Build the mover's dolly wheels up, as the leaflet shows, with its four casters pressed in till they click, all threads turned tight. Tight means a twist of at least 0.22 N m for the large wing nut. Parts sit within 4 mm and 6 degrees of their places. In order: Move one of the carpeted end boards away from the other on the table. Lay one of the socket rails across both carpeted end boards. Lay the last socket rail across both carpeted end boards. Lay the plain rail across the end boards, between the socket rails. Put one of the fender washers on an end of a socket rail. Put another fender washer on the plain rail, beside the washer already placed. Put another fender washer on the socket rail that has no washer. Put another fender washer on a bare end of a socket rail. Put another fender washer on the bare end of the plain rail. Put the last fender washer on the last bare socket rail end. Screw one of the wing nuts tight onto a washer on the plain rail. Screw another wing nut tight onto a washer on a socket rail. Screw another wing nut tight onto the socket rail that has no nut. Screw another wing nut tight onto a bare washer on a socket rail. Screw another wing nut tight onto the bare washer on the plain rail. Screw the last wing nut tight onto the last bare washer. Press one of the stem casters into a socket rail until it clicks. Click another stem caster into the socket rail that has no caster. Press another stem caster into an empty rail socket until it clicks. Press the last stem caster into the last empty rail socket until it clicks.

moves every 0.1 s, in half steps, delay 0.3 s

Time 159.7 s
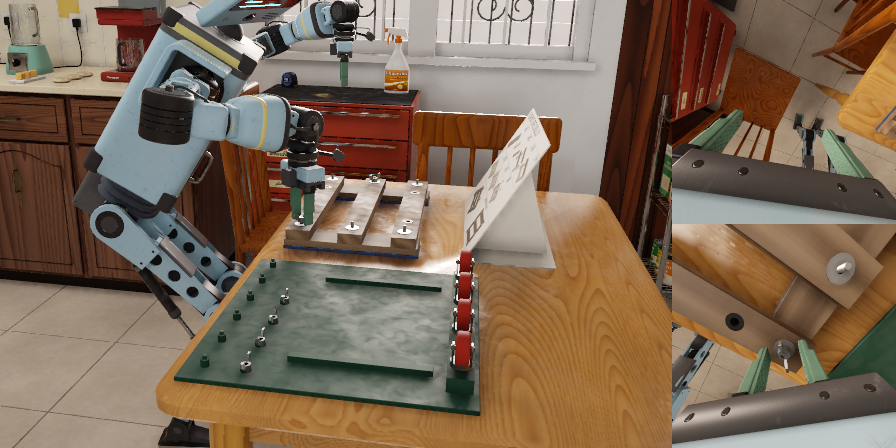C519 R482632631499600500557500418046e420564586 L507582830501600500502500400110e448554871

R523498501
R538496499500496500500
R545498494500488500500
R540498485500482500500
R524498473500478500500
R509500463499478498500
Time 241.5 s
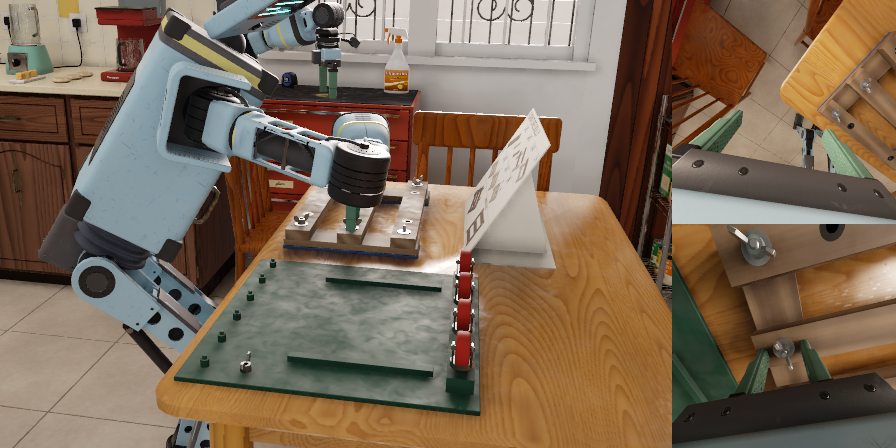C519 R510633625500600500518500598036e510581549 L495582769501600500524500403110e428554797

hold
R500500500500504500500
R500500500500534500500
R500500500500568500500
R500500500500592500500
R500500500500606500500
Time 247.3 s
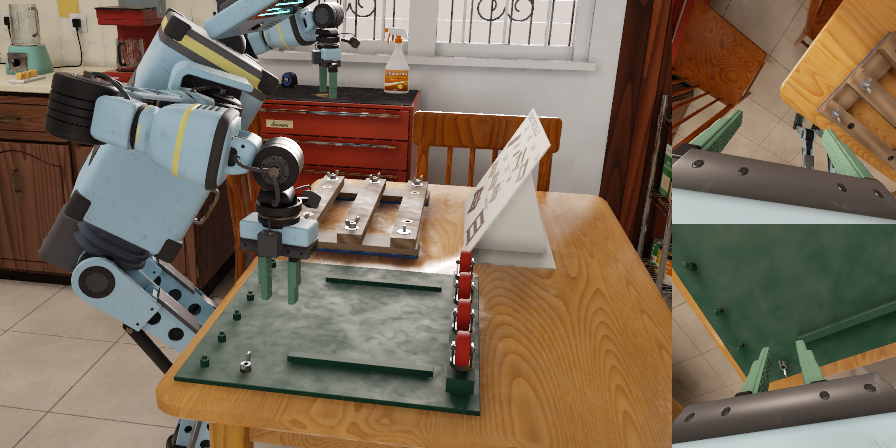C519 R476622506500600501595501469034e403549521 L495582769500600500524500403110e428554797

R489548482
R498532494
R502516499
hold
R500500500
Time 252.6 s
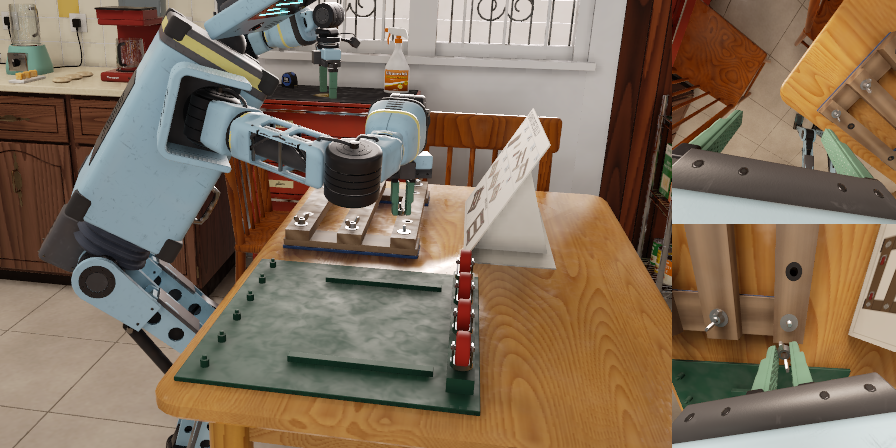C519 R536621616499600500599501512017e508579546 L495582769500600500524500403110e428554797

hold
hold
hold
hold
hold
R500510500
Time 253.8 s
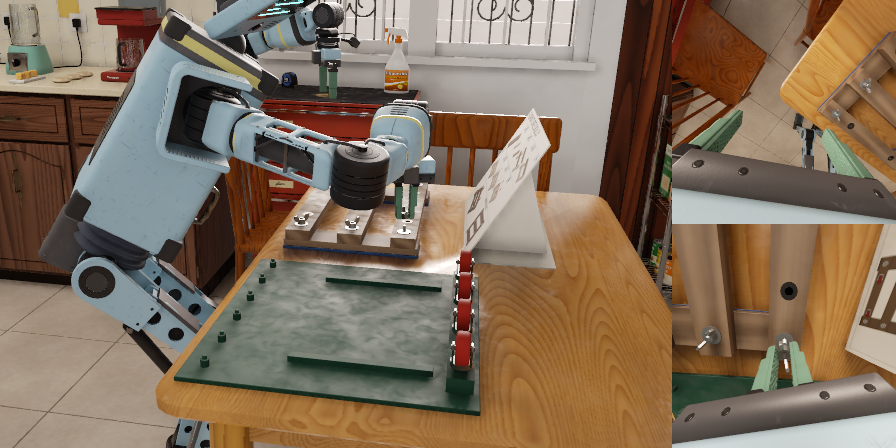C519 R538626620500600500599500512017e510581549 L495582769501600500524500403110e428554797

R500506500500532500500
R500506500500526500500
R500506500498520501500
hold
R500500500500504500500
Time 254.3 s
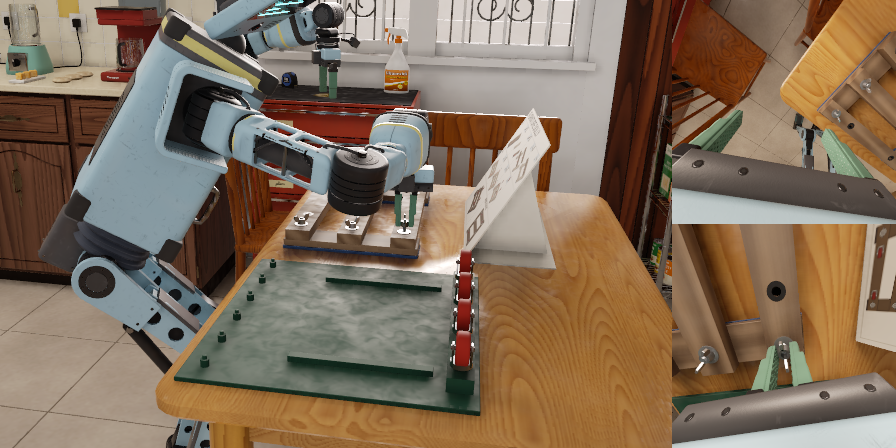C519 R538630620500600500599500489017e510584549 L495582769501600500524500403110e428554797

hold
hold
R500502500
R500506500
R500508500
R500508500500502500500
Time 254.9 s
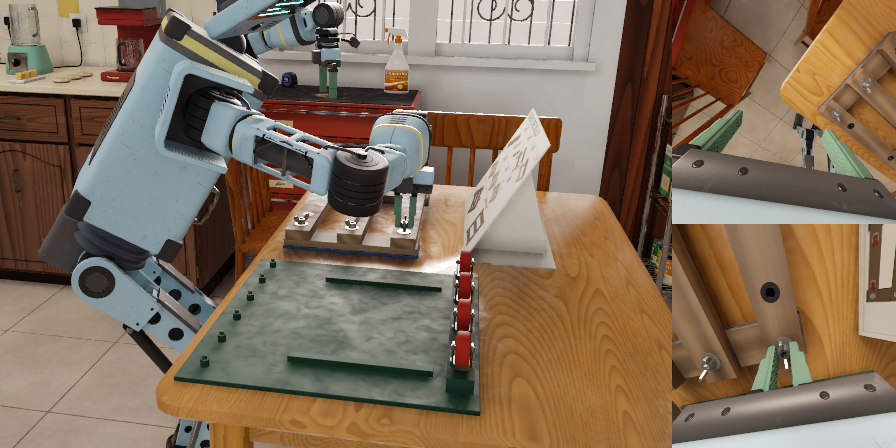C519 R538631620500600500598500481017e510585549 L495582769501600500524500403110e428554797

R500506500500518500500
R499504498500540500500e500496500
R499504498500566500500
R499504498500584500500
R499504498500582500500
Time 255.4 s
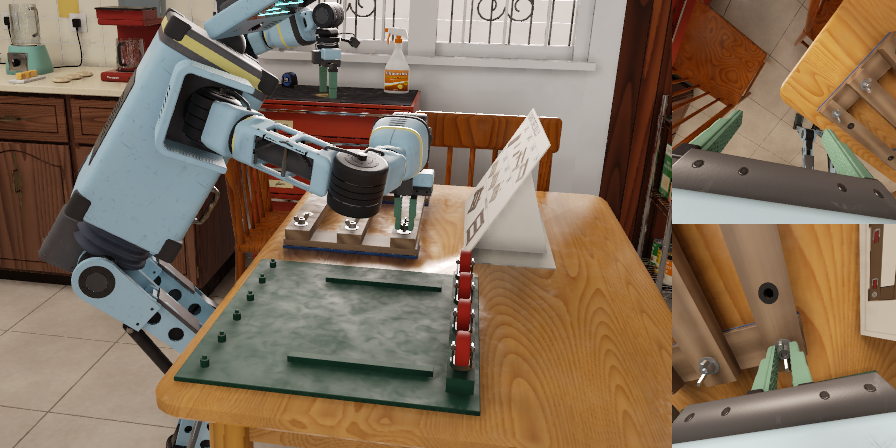C519 R538632620500600500597500476017e509585549 L495582769501600500524500403110e428554797

R500504500501570502500
R498504501501544502500
hold
hold
hold
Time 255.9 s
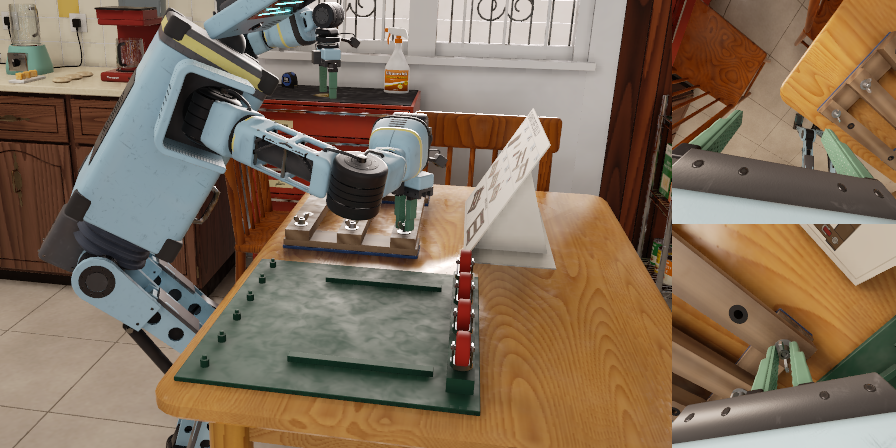C519 R538632620500600500563500422017e509586550 L495582769501600500524500403110e428554797

R500500500500500500500
hold
hold
hold
R500500500500500500529
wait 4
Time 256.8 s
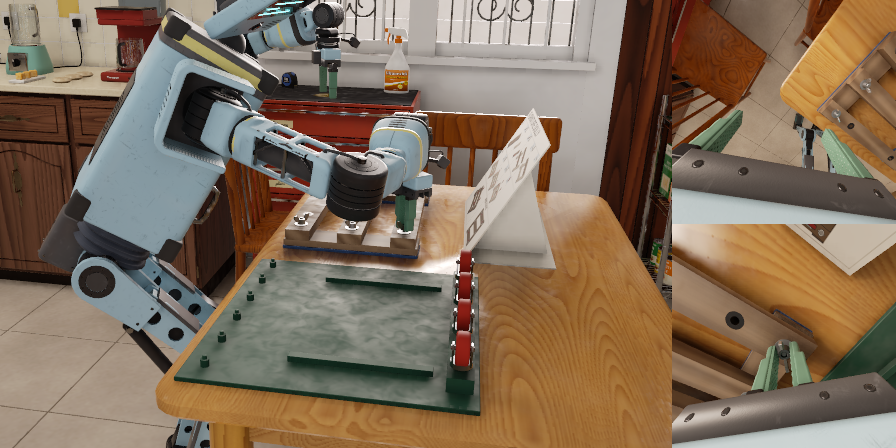C519 R538632620500600500557500418017e509586550 L495582769501600500524500403110e428554797

hold
R506500500
R523498501
R539498499500498500500
R544498493500488500500
R539498484500480500500
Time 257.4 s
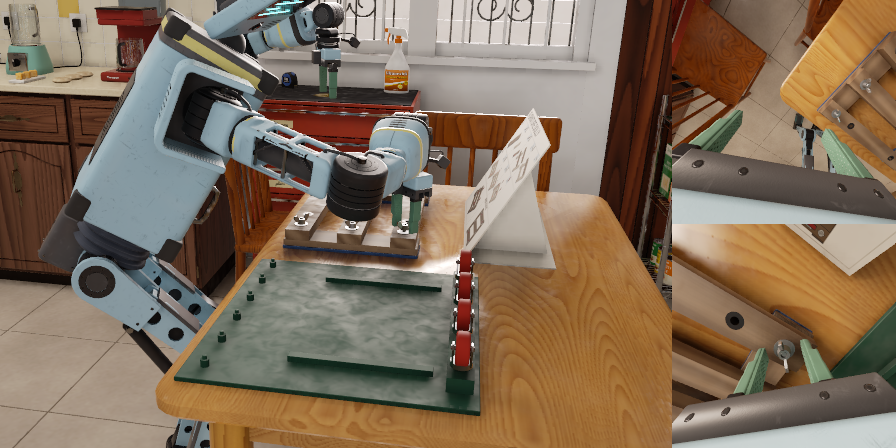C519 R538632620500600500557500418046e509586550 L495582769501600500524500403110e428554797

R525500472500478500500
R510500462500478500500
R492500459500478500500
R477500463499478498500
R464502475500478500500
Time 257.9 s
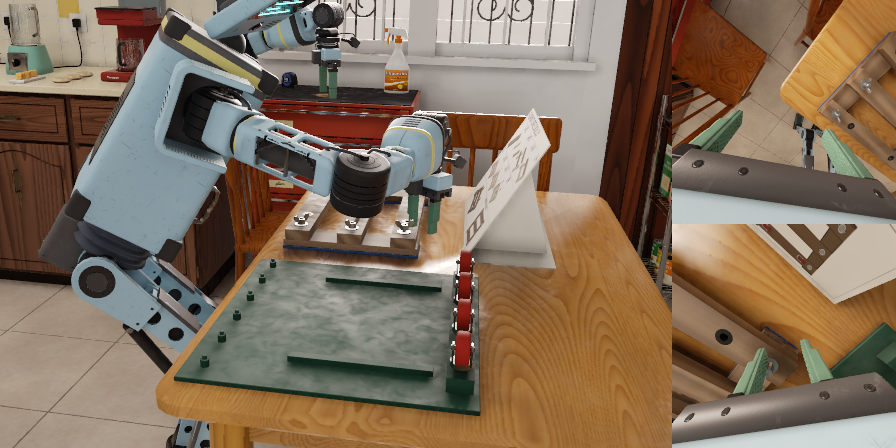C519 R548631617499600500566500425046e510585551 L495582769501600500524500403110e428554797

R458500493500476500500
R465500515500476500500
R474502531500478500500
R486502546501478502500
R503500551501476502500
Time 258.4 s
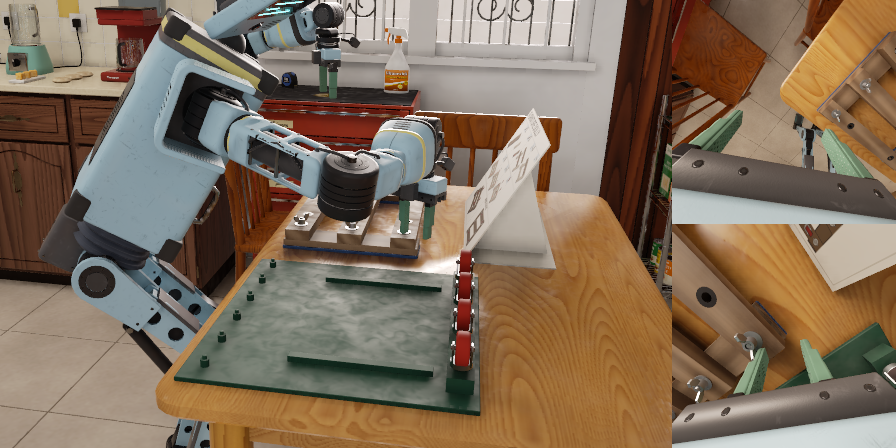C519 R542632610500600500580500440045e505584543 L495582769501600500524500403110e428554797

R519500551500476500500e530500545
R533500540500478500500e527496542
R541500526500478500500e520496532
R542500507500478500500
R535500485500478500500
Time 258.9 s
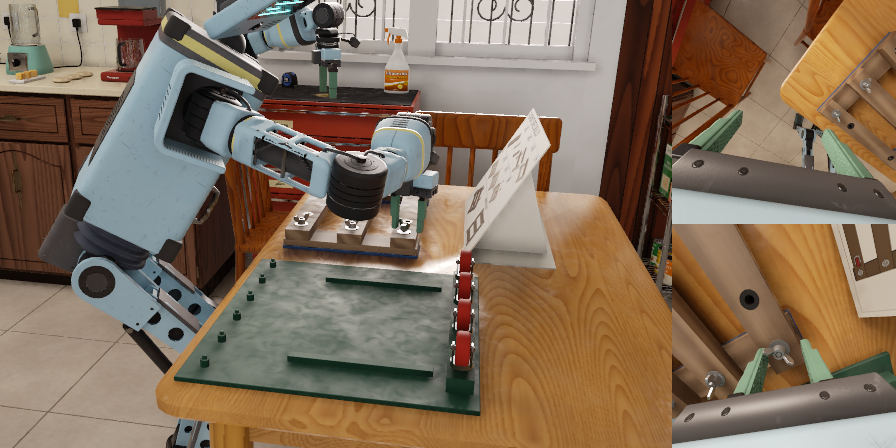C519 R540632621500600500591500459046e510586551 L495582769501600500524500403110e428554797

R526500469499478498500
R511500459499478498500
R496500457500478500500
R481502462500478500500
R468502476500478500500
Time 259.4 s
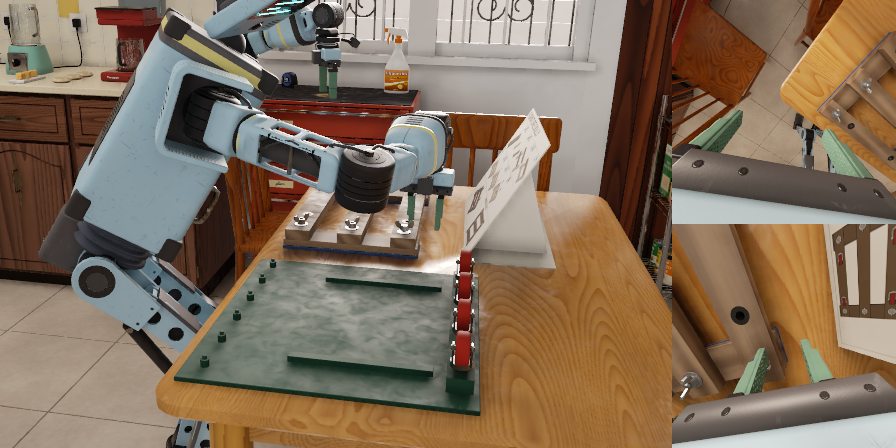C519 R549632621499600500598500479046e512585554 L495582769500600500524500403110e428554797

R462502497500478500500
R463500515500478500500
R466500535500478500500
R477500549501476502500
R493502554501476502500
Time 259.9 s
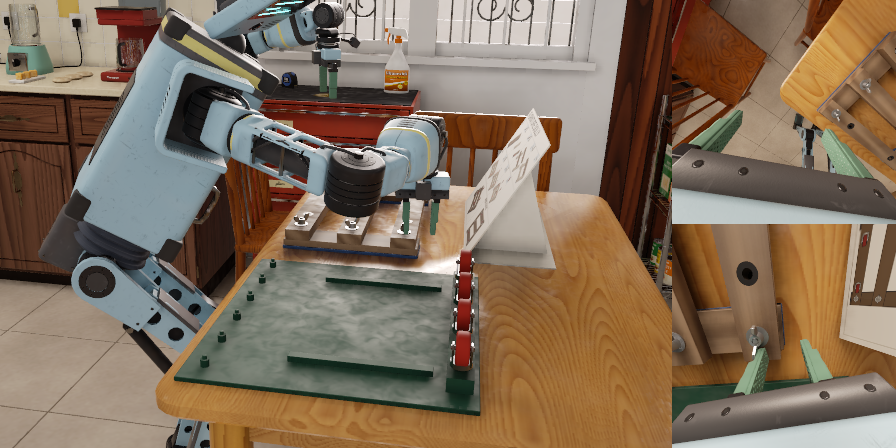C519 R544632614500600500600500499045e508584547 L495582769501600500524500403110e428554797

R509500552500478500500e528496546
R524500539500478500500
R534498523500478500500
R538500503500478500500
R537500485502478499500
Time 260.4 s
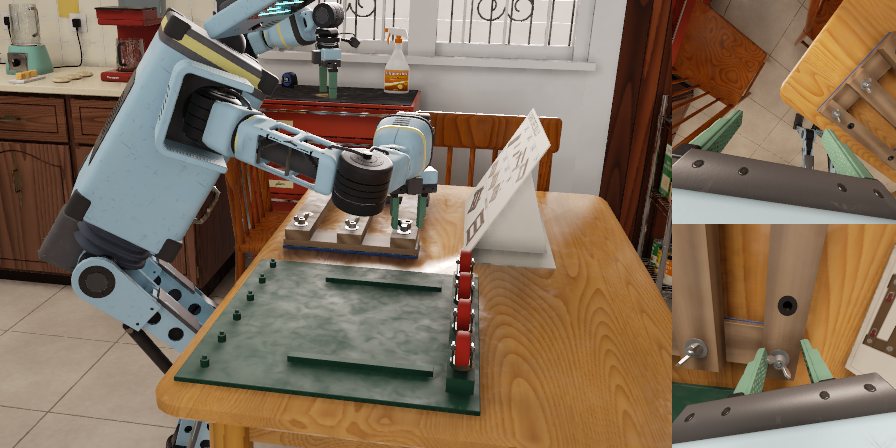C519 R540632625500600500598500521046e512585554 L495582769500600500524500403110e428554797

R528500469502478499500
R515500460500478500500
R500500456499478498500
R484502465500478500500
R467502479500478500500
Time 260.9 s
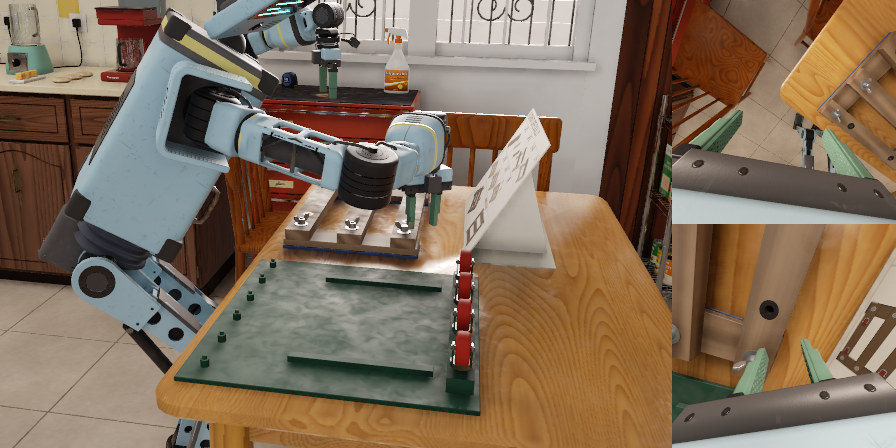C519 R549632625499600500591500541046e514584557 L495582769501600500524500403110e428554797

R459502495498478501500
R454500513498478501500
R457500531500478500500
R467500545500476500500
R483502549500476500500
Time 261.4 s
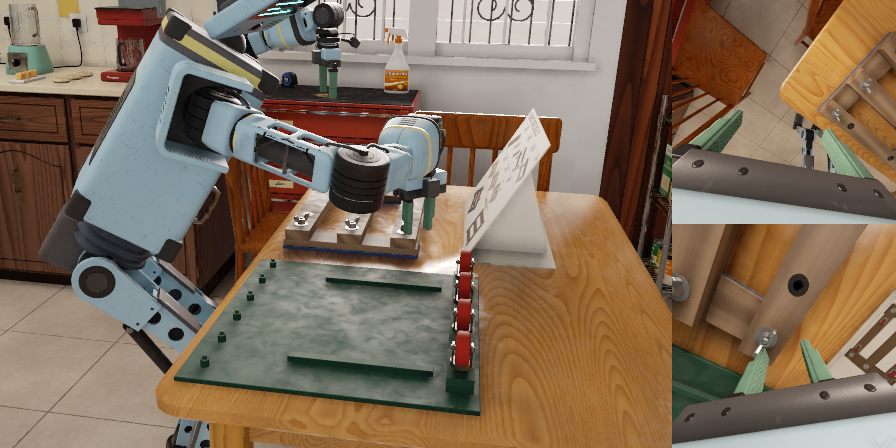C519 R544632618500600500581500558045e510583550 L495582769501600500524500403110e428554797

R503500545501478502500
R512500534501482502500
R510500520
hold
hold
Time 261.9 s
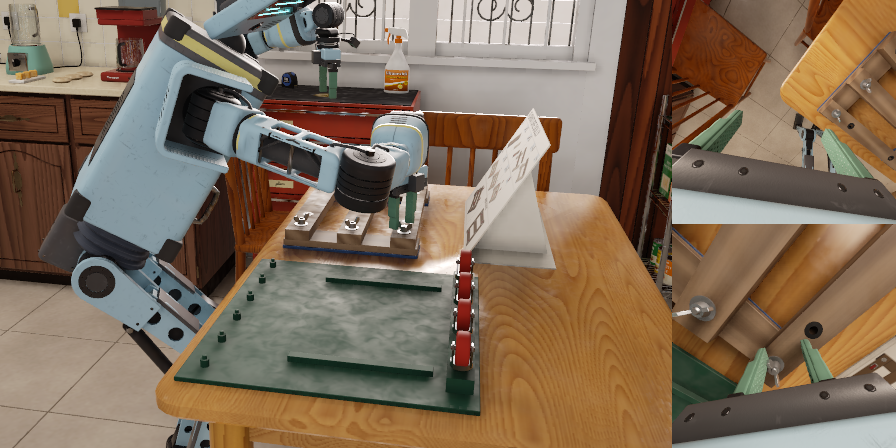C519 R537633628500600499567501574046e513585556 L495582769500600500524500403110e428554797

hold
R519500501500490500500e502492501
R535500500500480500500e507488508
R541500490500478500500
R534500475500478500500
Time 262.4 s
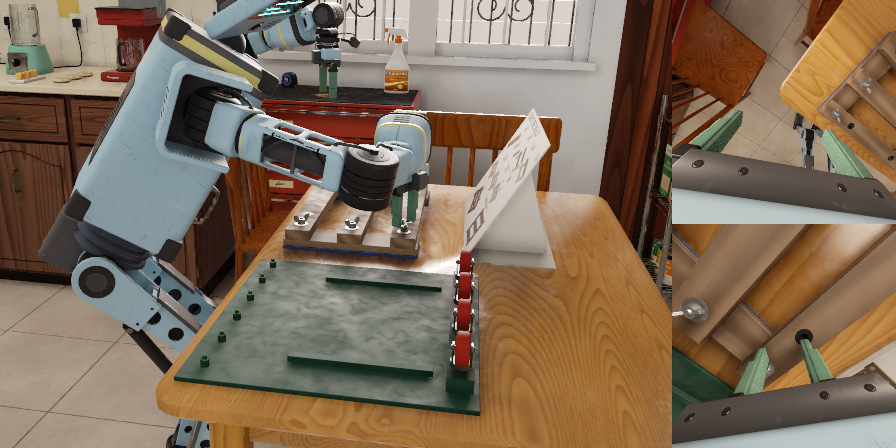C519 R539633631499600500564501577046e515585559 L495582769501600500524500403110e428554797

R523500464501478498500
R507500460501476498500
R485502465500476500500
R469500472498478501500
R454500486498478501500
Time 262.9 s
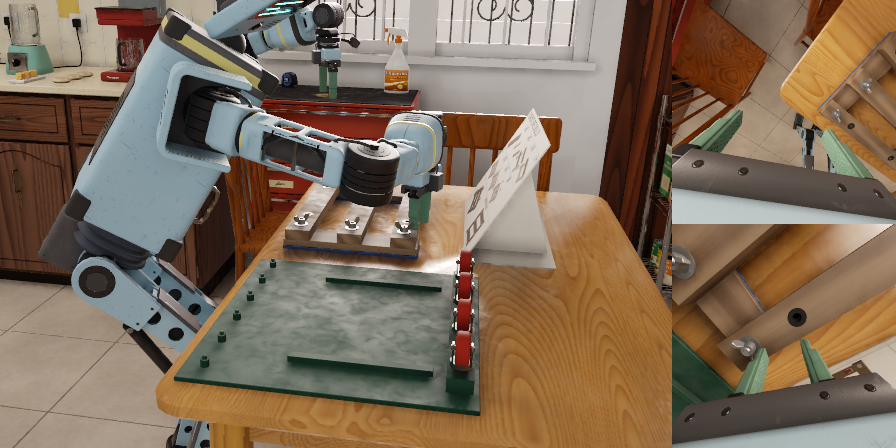C519 R547633627500600500548500588045e514583557 L495582769500600500524500403110e428554797

R448502501500478500500
R449502519500478500500
R461502524500478500500
R492500502
R519500473501496502500
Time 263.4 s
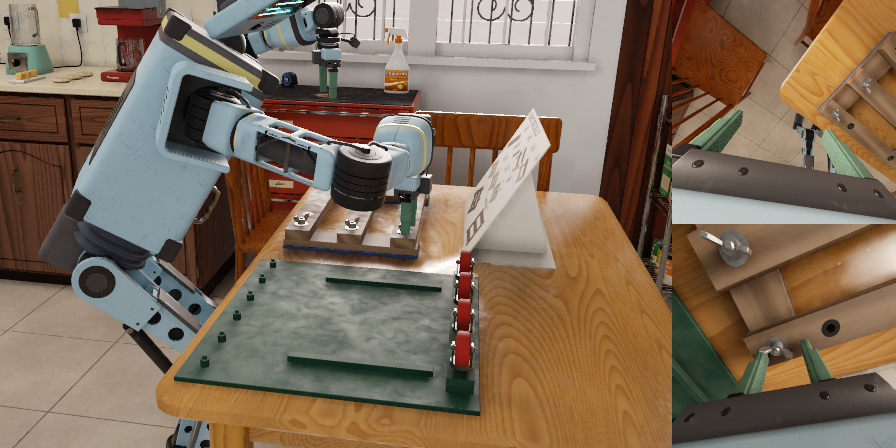C519 R539633622500600500528500596045e511583550 L495582769500600500524500403110e428554797

R525500472
R517500487500500500500
hold
R502500499
hold
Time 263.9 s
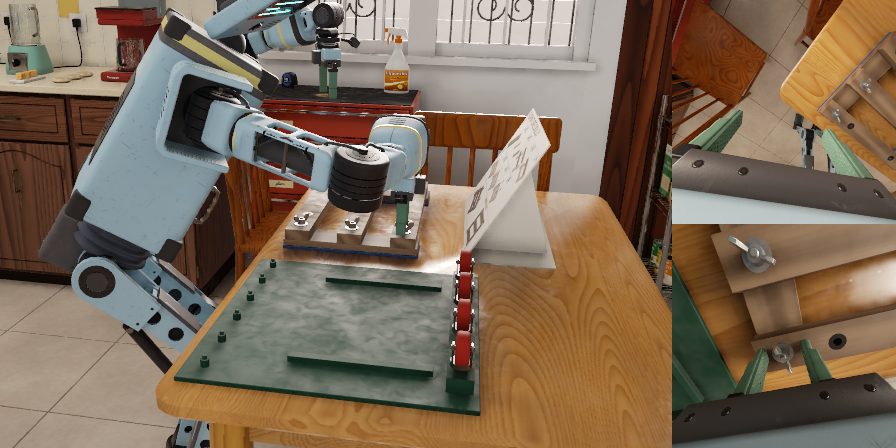C519 R537633620499600500518500598046e510583549 L495582769501600500524500403110e428554797

hold
R500500500500500500462
hold
hold
hold
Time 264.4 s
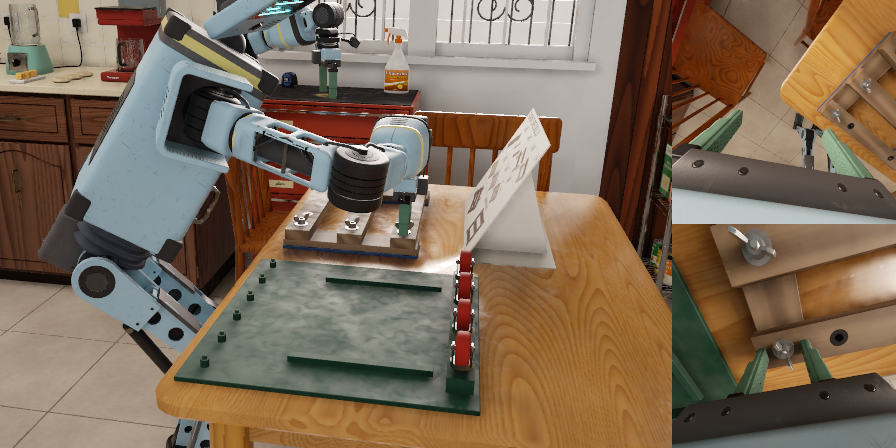C519 R538633620500600500518500598046e510583549 L495582769501600500524500403110e428554797

hold
hold
R501500502500506500500
R501500502500534500500e502494501
R500500500500568500500
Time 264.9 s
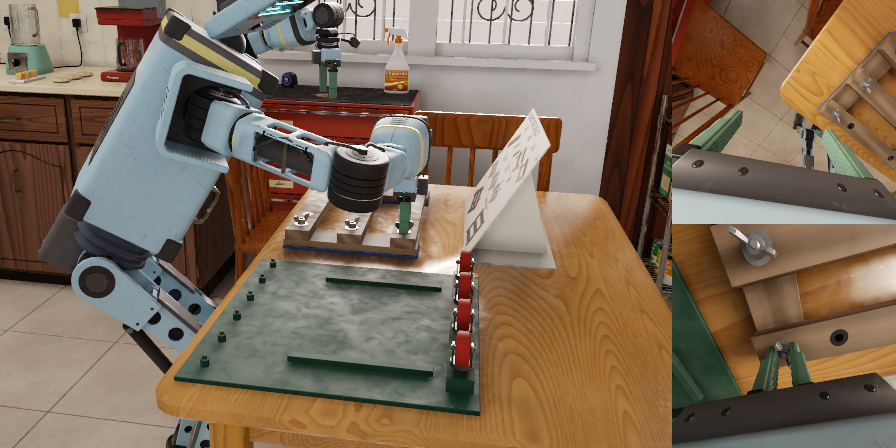C519 R538633620500600500518500598016e510583549 L495582769501600500524500403110e428554797

R500500500500594500500
R501500502500606500500
R501500502500610500500
R501500502500612500500
R501500502500612500500e501502502
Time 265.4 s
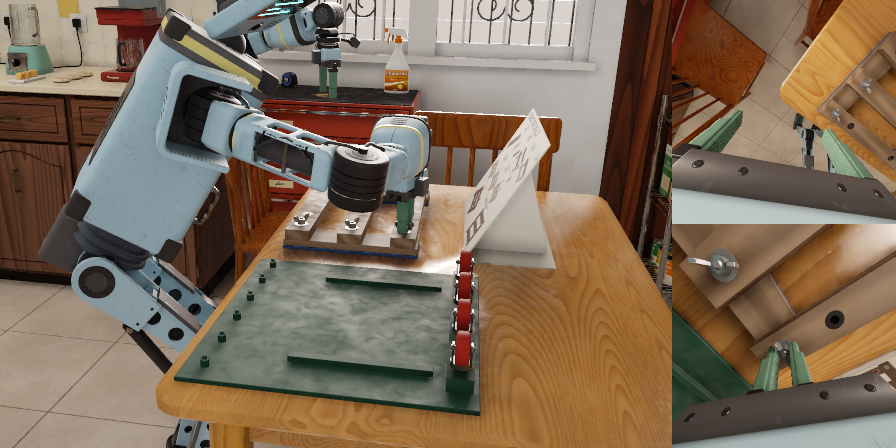C519 R538633620500600500559500581016e510583549 L495582769500600500524500403110e428554797

R501500502500614500500
R501500502500614500500
R501500502500610500500
R501500502500604500500
R501500502500598500500
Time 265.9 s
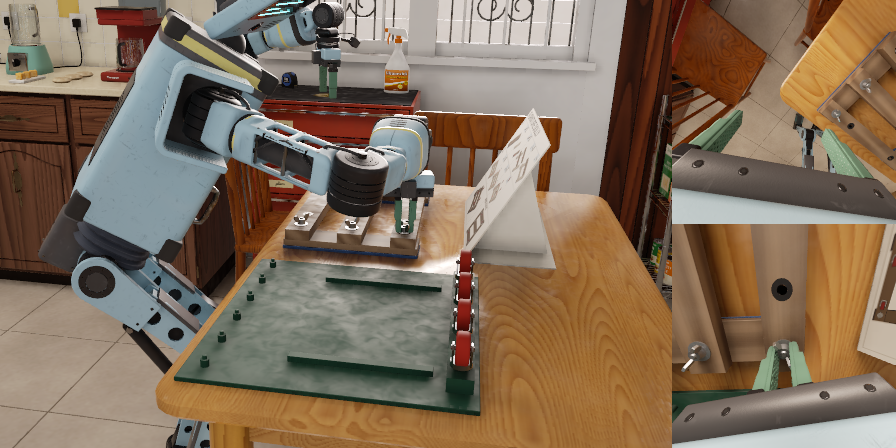C519 R538633620500600500600500491016e509585549 L495582769501600500524500403110e428554797

R501500502500588500500e500502500
R501500502500578500500
R500500500500570500500
R500500500500560500500
R500500500502544499500
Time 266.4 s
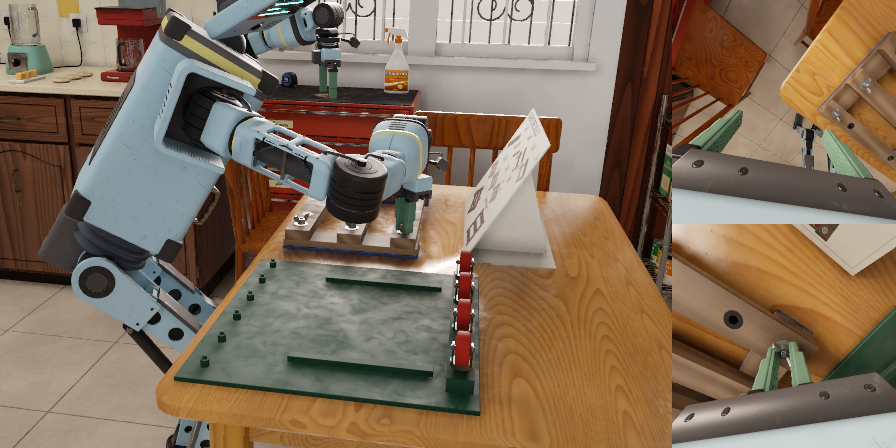C519 R538633620500600499553500415016e509587550 L495582769500600500524500403110e428554797

R500500500502532499500
R500500500500498500500
hold
hold
hold
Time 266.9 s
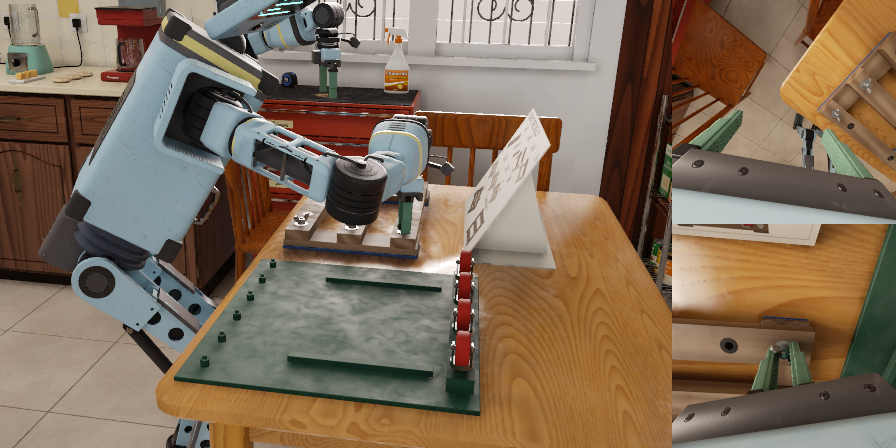C519 R538633620500600500510500400017e509588550 L495582769501600500524500403110e428554797

hold
R500500500500500500518
hold
hold
hold
hold
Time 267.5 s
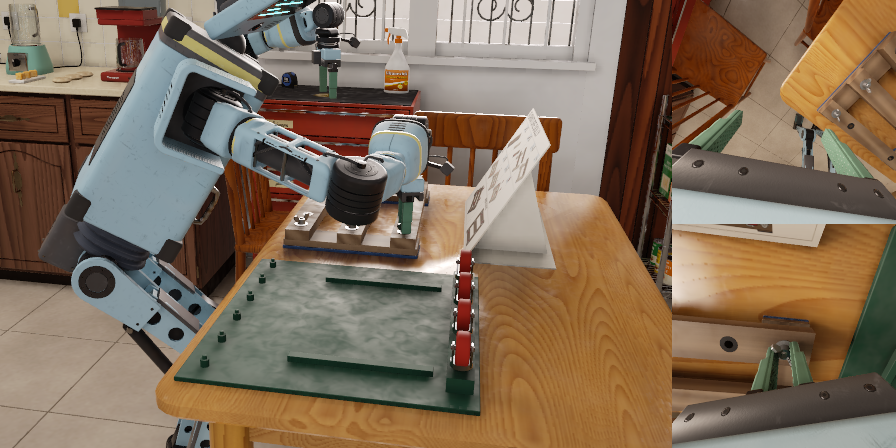C519 R538633620500600499515499401024e509588550 L495582769501600500524500403110e428554797

hold
R500488500
R500474500
R501450498
R502434493500498500520e507462496
R507436481500494500500e503458489
R512452469500490500500
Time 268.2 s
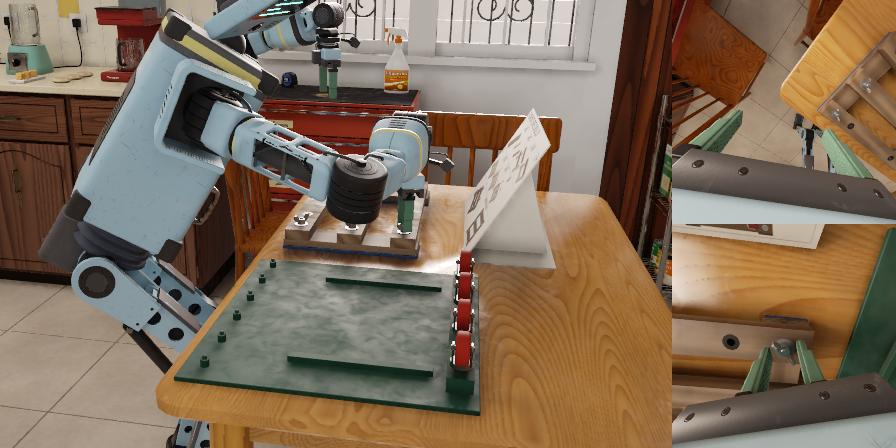C519 R538630620500600499515499401034e509587550 L495582769500600500524500403110e428554797

R515468464500478500500
R517478460500468500500
R520488455500464500500
R523494450500462500500
R524498447500462500500
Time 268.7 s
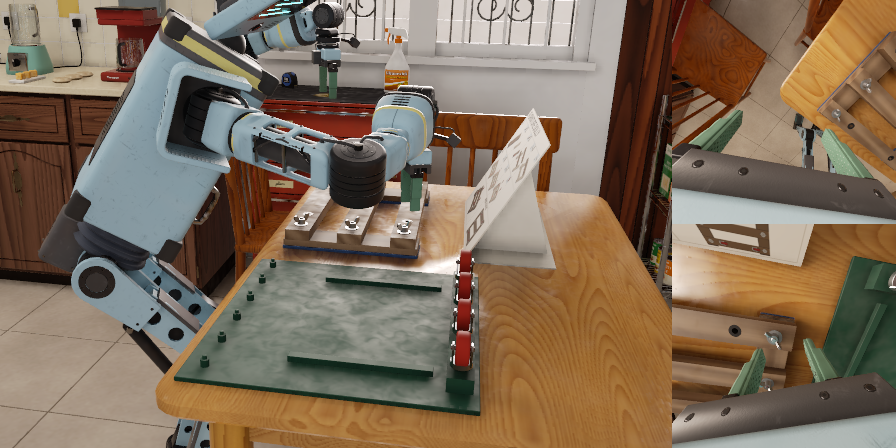C519 R540616614500600500524500403054e509579547 L495582769500600500524500403110e428554797

R525500445500462500500
R525500443498462501500
R524500441498462501500
R525500443500462500500
R525500443500464500500
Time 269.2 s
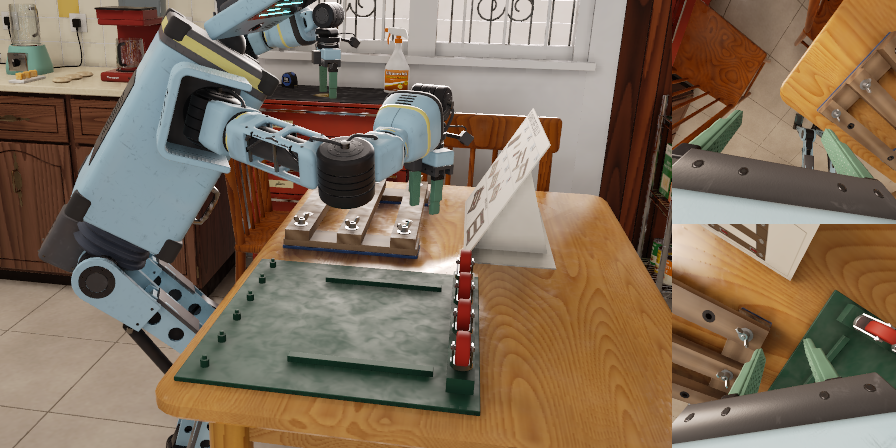C519 R546615601500600500556500417054e504578540 L495582769501600500524500403110e428554797

R525498443500464500500e482486480
R524498441500462500500
R525500443499462498500
R524502447499462498500
R521502452500462500500
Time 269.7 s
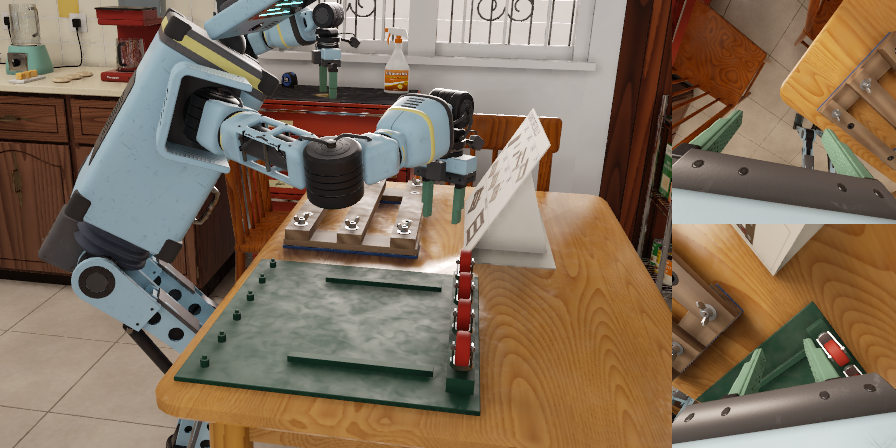C519 R553615585499600500581500441054e499575534 L495582769501600500524500403110e428554797

R518506455500464500500
R517510460500470500500
R516514462500478500500
R513520473499488498500
R506522486
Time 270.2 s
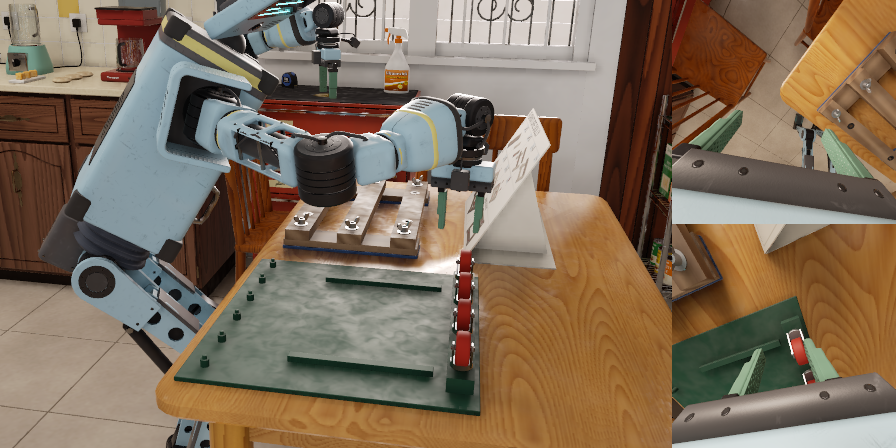C519 R559615571500600500596500472054e496574531 L495582769501600500524500403110e428554797

R503514495
hold
R500500500
hold
R500500500
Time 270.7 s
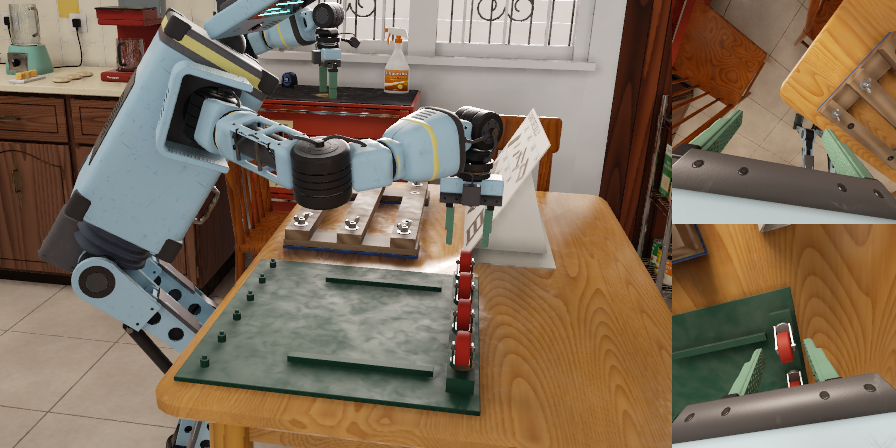C519 R562620565500600499598500482054e494575530 L495582769501600500524500403110e428554797

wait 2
R500512500
R500526500
R498544501501500502500
R498554501
R500552500
R499540498
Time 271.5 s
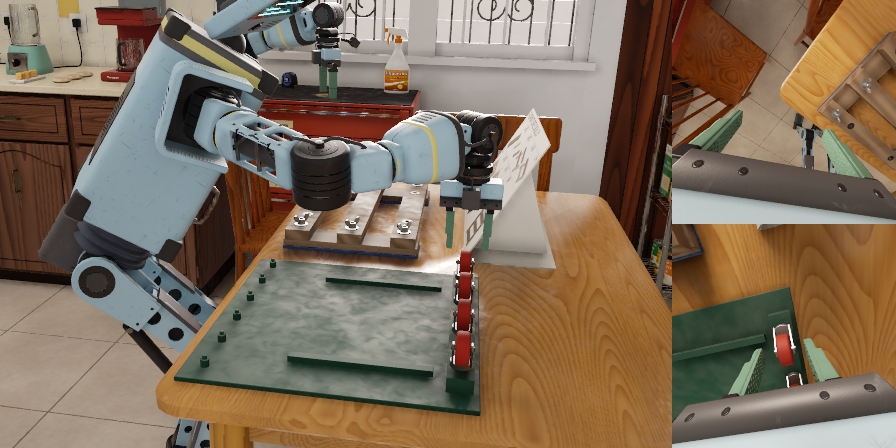C519 R562622565500600499598500482054e494576530 L495582769501600500524500403110e428554797

R499532498
R500524500
R501516502
hold
hold
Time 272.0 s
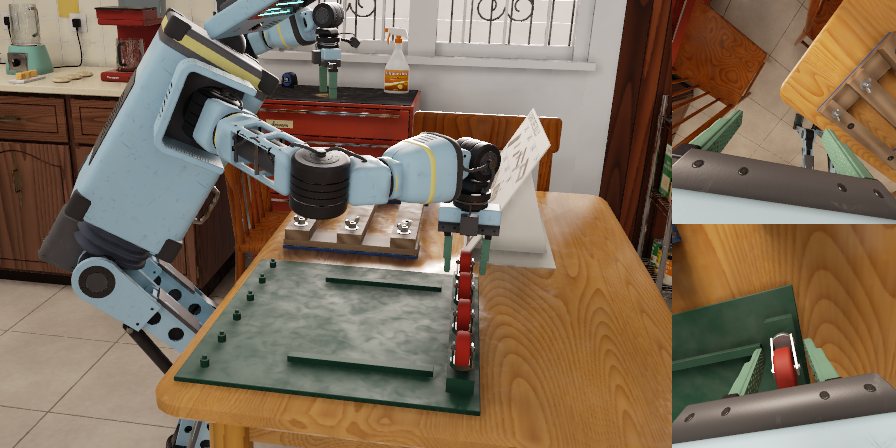C519 R561634565499600500598501482054e493580530 L495582769501600500524500403110e428554797

R500498500500500500465
hold
hold
hold
hold
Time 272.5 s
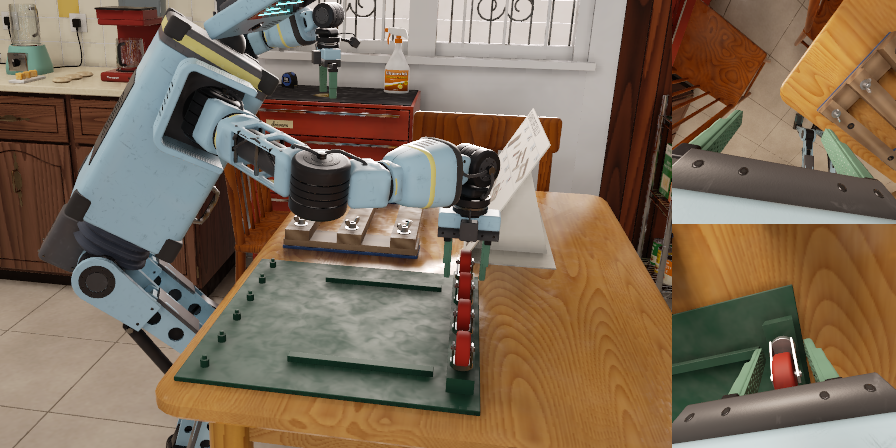C519 R562636565499600500598500482049e493580530 L495582769501600500524500403110e428554797

hold
R500488500
R500472500e501484498
R498446501
R498428507
R497426524
